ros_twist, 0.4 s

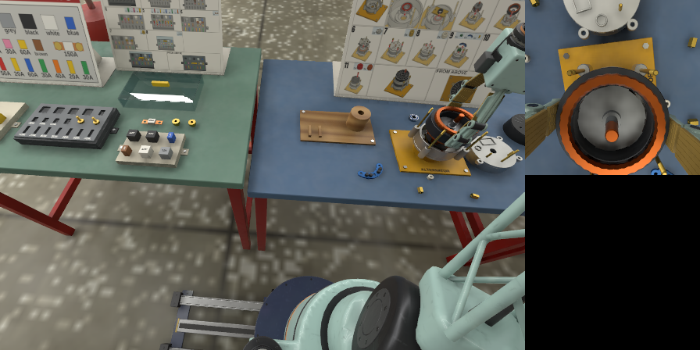R 577 -312 930, 0 1 -100, -96 27 1, 131. Base. Camera 49 214 1443, 53 3 -85, 7 -100 0

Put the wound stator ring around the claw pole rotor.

twist: {linear: {x: -0.002, y: 0.000, z: -0.023}, angular: {x: 0.05, y: -0.02, z: 0.00}}
gripper: {position: 0.119}
cmd_vel: {linear: {x: 0.000, y: 0.000}, angular: {z: 0.000}}
